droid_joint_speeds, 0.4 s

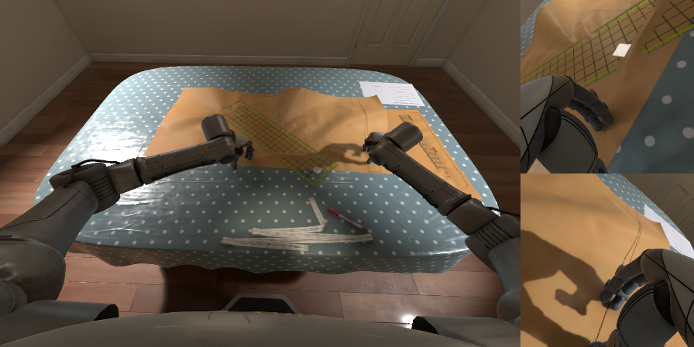R joints 29 47 -38 83 27 -56 46, 717 -421 16, 2 -3 -100, 99 -16 2, 48, tips 13 19 134, 25 83 135, 6 83 135, -10 43 71. L joints 47 36 -63 95 40 -61 36, 658 93 22, -11 7 -99, -84 52 13, 64, tips 12 -11 134, 26 -91 135, 7 -92 136, -11 -44 71. Torso joints 724. Camera 128 2 664, 59 2 -80, 3 -100 0

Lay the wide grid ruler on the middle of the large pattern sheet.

[0.00, 0.00, 0.00, 0.00, 0.00, 0.00, 0.00, 0.56, 0.000, 0.000, 0.000, 0.000, 0.000, 0.000, 0.000, 0.000, 0.000, 0.000, 0.000, 0.000, 0.00, 0.00, 0.00, 0.00, 0.00, 0.00, 0.00, 0.40, 0.000, 0.000, 0.000, 0.000, 0.000, 0.000, 0.000, 0.002, -0.003, 0.000, 0.000, 0.000, 0.000]
